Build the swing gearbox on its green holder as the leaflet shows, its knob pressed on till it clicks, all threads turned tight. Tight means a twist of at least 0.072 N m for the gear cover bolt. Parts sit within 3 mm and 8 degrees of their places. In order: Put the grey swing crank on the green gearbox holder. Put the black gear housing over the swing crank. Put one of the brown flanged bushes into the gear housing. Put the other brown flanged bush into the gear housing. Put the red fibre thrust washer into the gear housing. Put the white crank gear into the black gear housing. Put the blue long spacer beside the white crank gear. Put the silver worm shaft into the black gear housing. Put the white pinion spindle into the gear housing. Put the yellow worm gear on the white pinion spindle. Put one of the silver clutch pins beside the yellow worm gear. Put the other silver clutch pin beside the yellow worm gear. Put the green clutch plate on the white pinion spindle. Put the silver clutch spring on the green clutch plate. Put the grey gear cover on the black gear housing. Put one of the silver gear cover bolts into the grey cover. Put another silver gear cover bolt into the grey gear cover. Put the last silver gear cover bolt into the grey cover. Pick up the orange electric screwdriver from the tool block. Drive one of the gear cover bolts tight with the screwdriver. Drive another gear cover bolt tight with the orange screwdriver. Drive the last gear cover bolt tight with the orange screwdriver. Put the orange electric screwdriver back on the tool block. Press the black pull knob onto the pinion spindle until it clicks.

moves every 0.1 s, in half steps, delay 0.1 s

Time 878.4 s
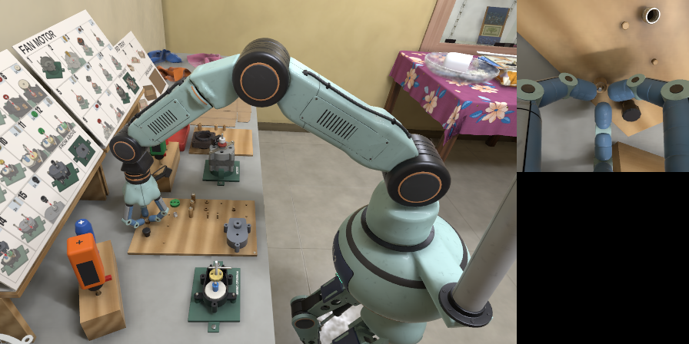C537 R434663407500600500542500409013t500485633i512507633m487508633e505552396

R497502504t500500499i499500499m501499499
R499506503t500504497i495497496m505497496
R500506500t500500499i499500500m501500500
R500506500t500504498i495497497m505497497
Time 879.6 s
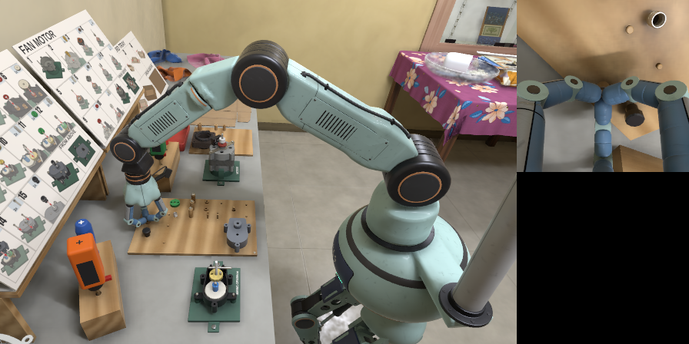C537 R434664408500600501542501409004t500489633i508504631m491505633e505553397

hold
Rt500505500i498499503m504497500
Ri498499502
Rt500505500i498499502m505497500
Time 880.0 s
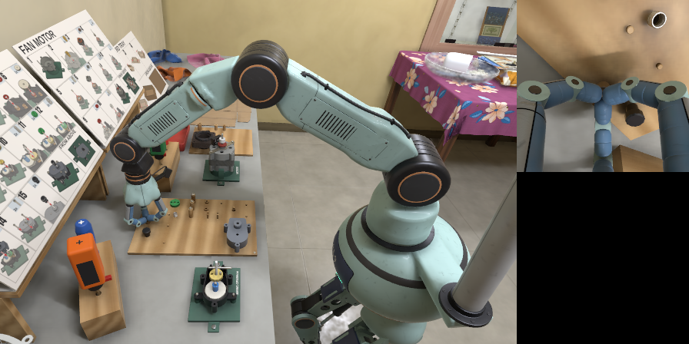C537 R434664408500600501542501409001t500491633i506504631m492504633e505553397

Rt500502499i500500501m502499499
Rt500504497i497498499m505497496
Rt500506495i494497496m508496493
Rt500507495i493496496m509495493
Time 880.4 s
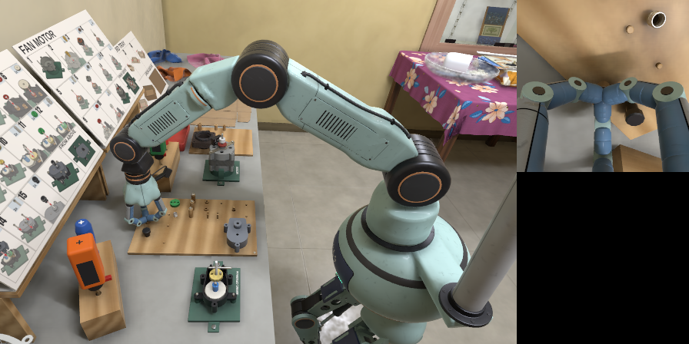C537 R434664408500600501542501409000t500492633i506504631m493504633e505553397

hold
Ri493496496
R500502500
R500500500
R500496500t500503498i498498499m504498497
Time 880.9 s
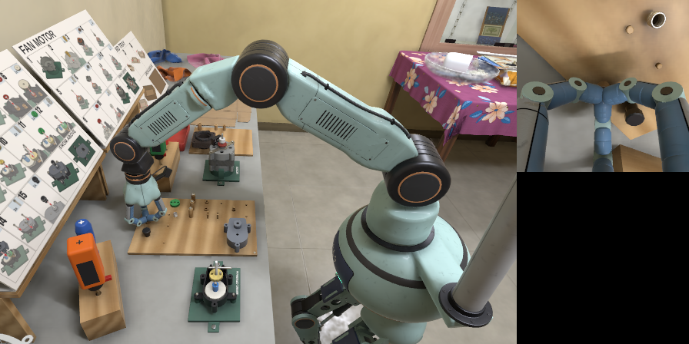C537 R434664408500600501542501409000t500493633i506504632m493504633e505553397

R500490500
R500486500
R500486500
R500486500
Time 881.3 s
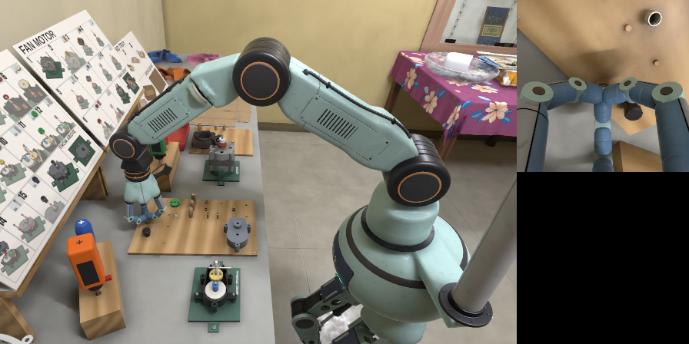C537 R434662408500600501542501409000t500492633i506504632m493504633e505551397

R500486500
R500488500
Ri498499499
hold
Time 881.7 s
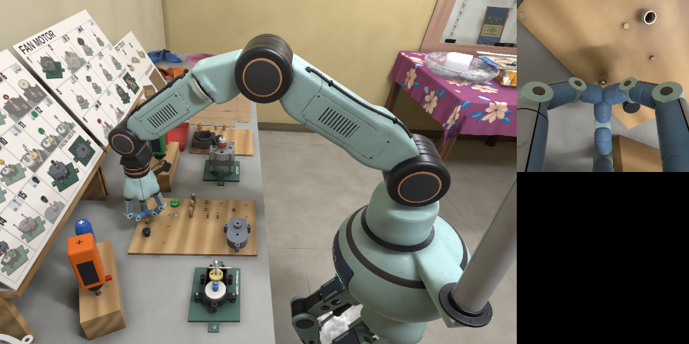C537 R434659408500600501542501409000t500492633i506504632m493504633e506550397

hold
R498506497t500502498
R496512493t500499499i501501500m501499498
R497514495t500496499i504502500m498501499
R498514497t500496499i504503500m497502499
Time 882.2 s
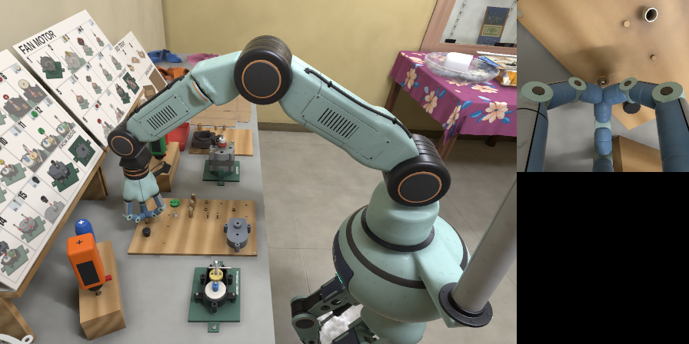C537 R434661407500600501542500409000t500492633i506504632m493504633e506551396

R499516498t500497500i503502501m497502500
R500516500
R500512500
R500508500
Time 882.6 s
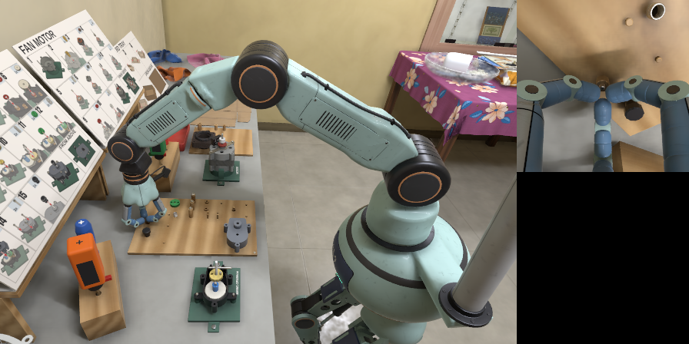C537 R433664407500600501542500409007t500488633i510506633m490506633e504553396

hold
hold
Rt500505500i496497500m505498500
hold
Rt500500501i496497500m505497500
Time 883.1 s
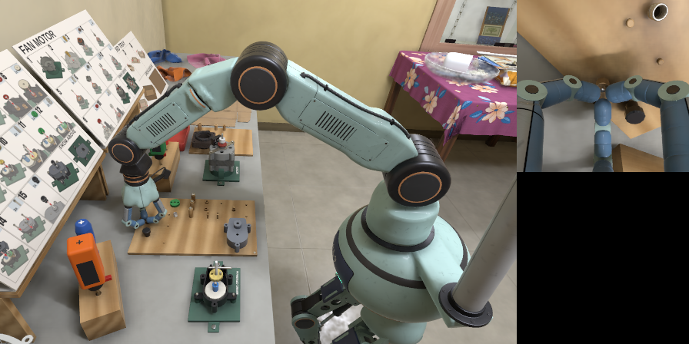C537 R433665407500600501542501409006t500489632i509506632m490506633e504554396

R500504500t500501499i499499499m501499499
Rt500503498i496497497m503498497
Rt500506496i494496495m505497495
Rt500506496i493495494m506496494
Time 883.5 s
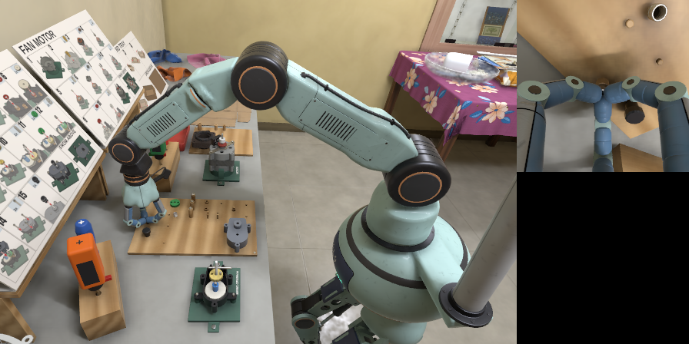C537 R433665407500600501542501409002t500490633i508505633m494504632e504554396

Rm505497495
Ri493495495m505497496
hold
hold
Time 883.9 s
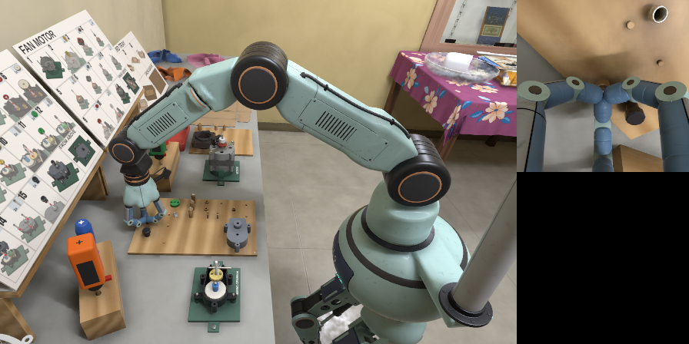C537 R434665407500600501542501409000t500491632i508505632m495503631e504554396

R499500498
R499496498
R499492498
R499490498
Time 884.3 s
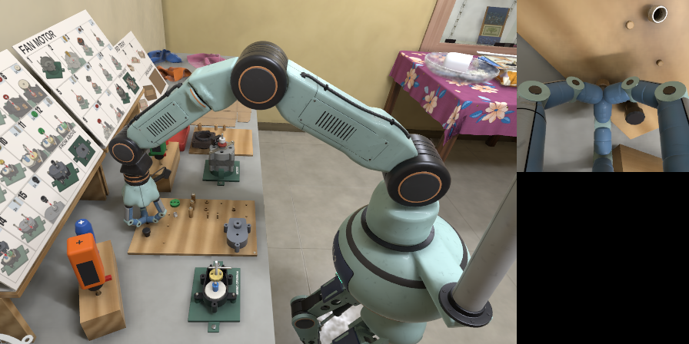C537 R434664407500600501542500409000t500491632i508505632m495503631e504553396

R499488498
R499486498t500504498i495497496m504498497
R500486500t500505498i494497496m505497497
R500486500t500505497m505497496
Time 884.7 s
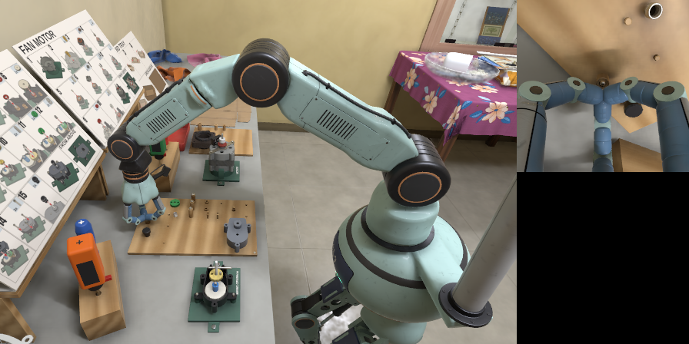C537 R433662407500600501542501409000t500492632i507504632m495503631e505552396

Ri494496495m506497496
Ri493496495
hold
Rt500503498i496497497m504498497
Rt500501499i498498499m501499499
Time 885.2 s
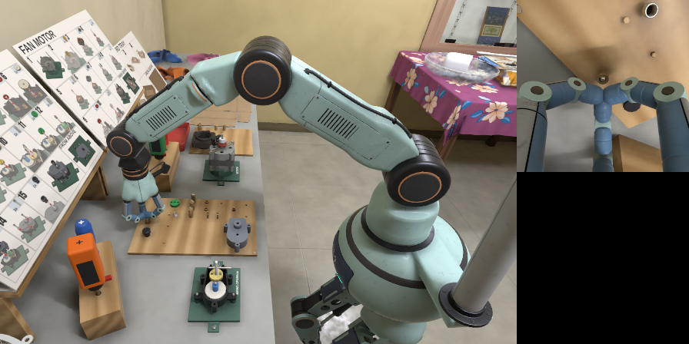C537 R433660407500600501542500409000t500492632i507504632m494503632e506551396

Rt500500499i500499500m499500500
Rt500498500i502500500m497502501
Rt500497500i503502500m496502501
R501500502t500498501i502502500m497502501
R503504505
R505510509
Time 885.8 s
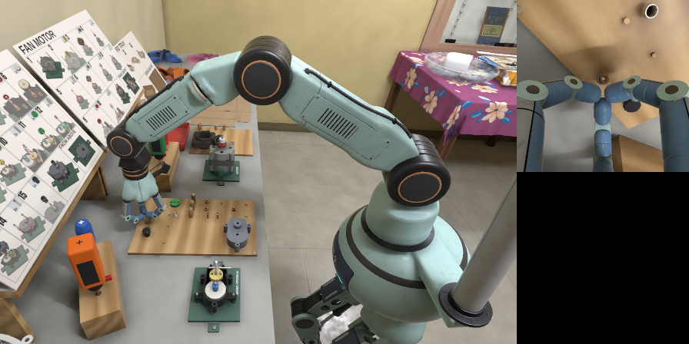C537 R434660407500600501542501409006t500489633i509505632m491505633e506551396

R504514507
R501514502
R502512499
R502510499
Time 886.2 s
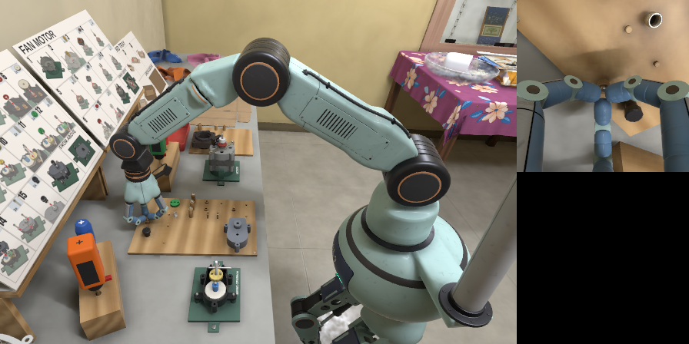C537 R434663408500600501542500409006t500489633i510506632m490505633e505552397

hold
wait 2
R500502500
R500504500
R499504498
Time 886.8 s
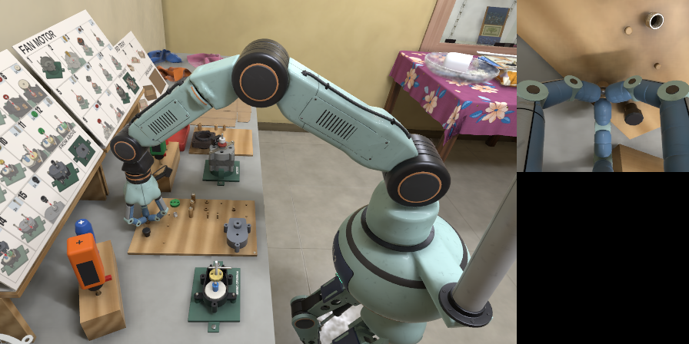C537 R434664408500600501542500409006t500489633i510506632m490505633e505553397

hold
R500502500
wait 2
Rt500505500i496497500m505497500
hold
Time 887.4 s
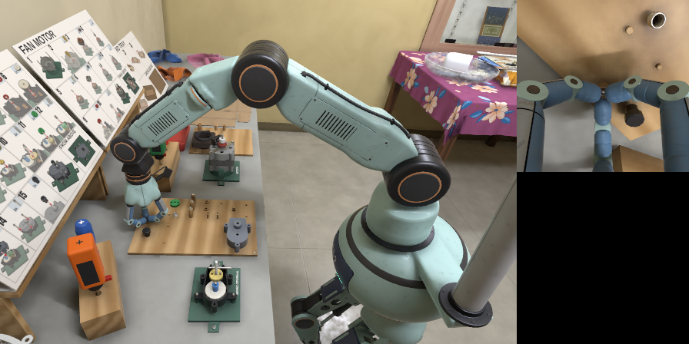C537 R434665408500600501542501409006t500489633i510506632m490506633e505553397

Rt500505500i496497500
Rt500501499i499500499m501499499
Rt500502498i496498497m504498497
Rt500503497i495497496m505497496
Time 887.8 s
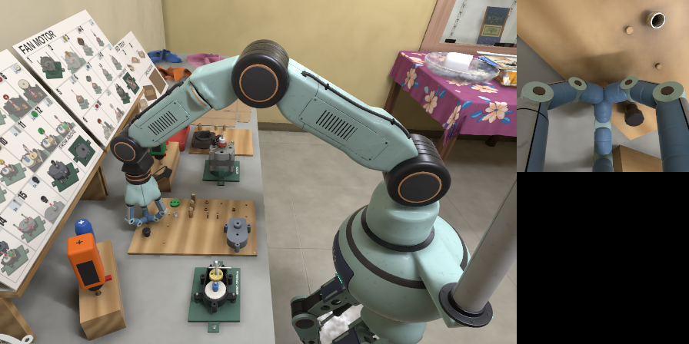C537 R434664408500600501542501409000t500492633i507504633m493504633e505553397

Rt500504497
hold
hold
R500498500
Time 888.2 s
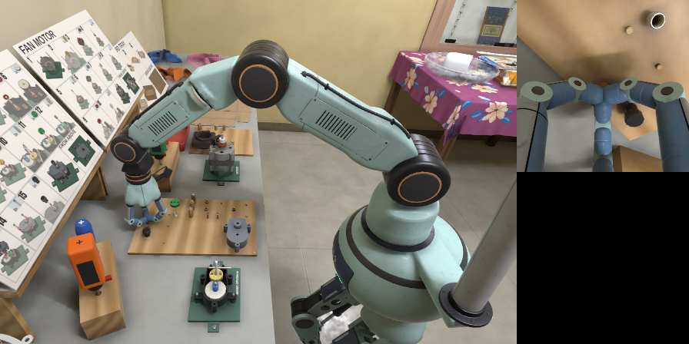C537 R434664408500600501542501409000t500492633i507504633m493504633e505553397

R500496500
R498492501m506497496
R500488500t500505497i495496496m507496495
R500488500i494496495
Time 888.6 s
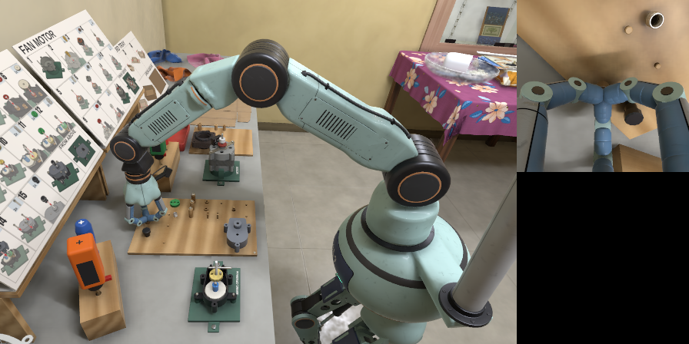C537 R434663408500600501542500409000t500492633i506504632m493504633e505552397

R500488500t500506496i493496495m508495494
R500486500
R500486500
R500492500
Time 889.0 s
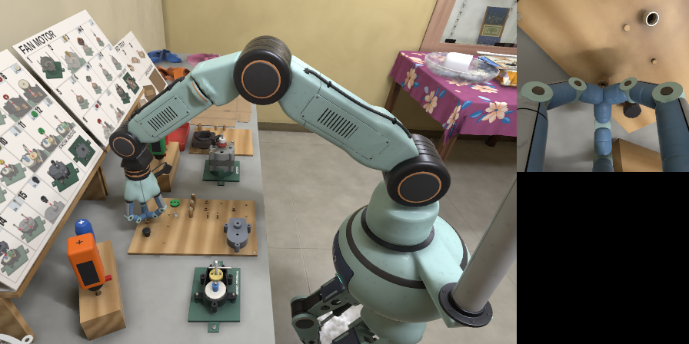C537 R434661408500600501542501409000t500493633i506504632m493504633e506551397

hold
hold
R504484503500514500500
R508468507500528500500
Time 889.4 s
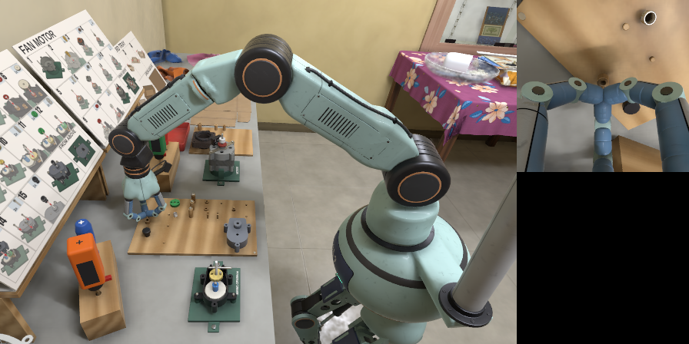C537 R434660408500600501542501409000t500493633i506504632m493504633e506550397

R519470513500534500500
R529478518499536498500
R535490522499536498500t500505497i494496496m507496495
R539496524500536500500t500504497i495497496m506497495
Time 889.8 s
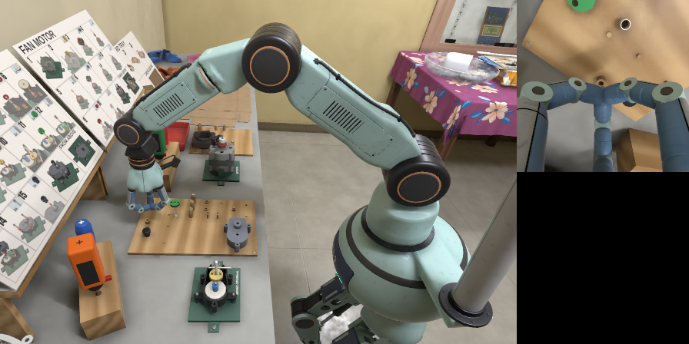C537 R438654411500600500520500402000t500493633i506504632m493504633e510545398

R539500524500536500500
R539500524499538498500
R536500523500536500500
R538500522500536500500
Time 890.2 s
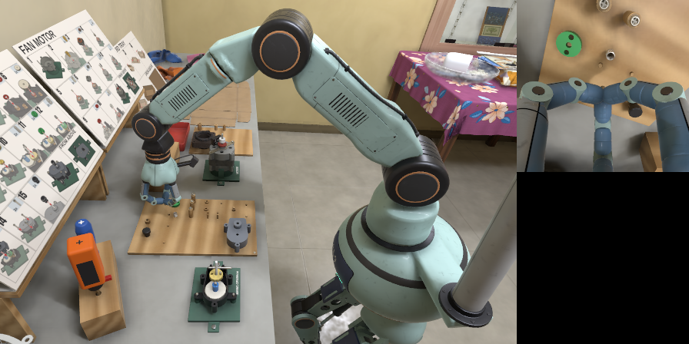C537 R447653416500600500491500400000t500493633i506504632m493504633e514539400

R539498524500536500500
R539500524501536497500
R536500523501536497500
R536500523500536500500
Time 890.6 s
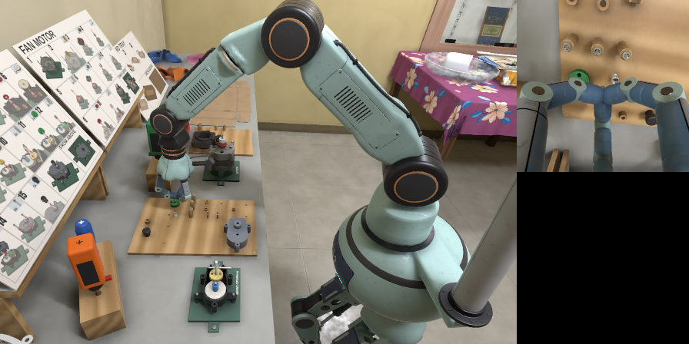C537 R455653421500600500464500407000t500493633i506504632m493504633e518535402

R539500524500536500500
R541500525500536500500
R539500524500536500500
R536502523499536498500
